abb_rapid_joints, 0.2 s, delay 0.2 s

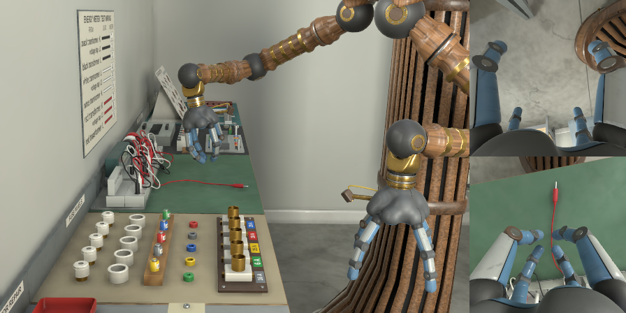R joints 40 62 -93 101 74 -98 25, 580 -115 99, -23 2 -97, 78 60 -17, 31, tips 0 -26 179, 26 0 179, 0 26 179, -25 0 179. L joints -25 -54 67 129 48 -97 96, 158 598 51, 0 0 -100, 45 -89 0, 195, tips 0 110 179, 110 0 179, 0 -110 179, -110 0 179. Torso joints 459. Base. Camera 550 1700 576, -3 -97 -25, -100 3 3
T_ROB_R: MoveAbsJ [40.3,62.1,-92.8,101.0,74.1,-97.9,25.4], vmax, fine, tool0;
T_ROB_R: g_MoveTo 31.5;
T_ROB_R: Set_thumb [0.0,-25.5,179.1];
T_ROB_R: Set_index [25.6,-0.3,178.6];
T_ROB_R: Set_middle [0.0,25.5,178.9];
T_ROB_R: Set_ring [-25.3,-0.2,178.7];
T_ROB_L: MoveAbsJ [-25.1,-53.7,66.5,129.5,48.3,-97.2,96.3], vmax, fine, tool0;
T_ROB_L: g_MoveTo 195.4;
T_ROB_L: Set_thumb [0.0,109.8,178.8];
T_ROB_L: Set_index [109.8,0.0,178.8];
T_ROB_L: Set_middle [0.0,-109.8,178.8];
T_ROB_L: Set_ring [-109.8,0.0,178.8];
Set_torso [459.3];
Set_base [0.0,0.0,0.0];

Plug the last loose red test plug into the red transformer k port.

T_ROB_R: MoveAbsJ [38.3,59.0,-93.7,98.7,79.0,-99.6,23.9], vmax, fine, tool0;
T_ROB_R: g_MoveTo 31.8;
T_ROB_R: Set_index [26.2,0.0,178.6];
T_ROB_R: Set_middle [0.0,25.9,179.1];
T_ROB_R: Set_ring [-25.7,-0.1,178.9];
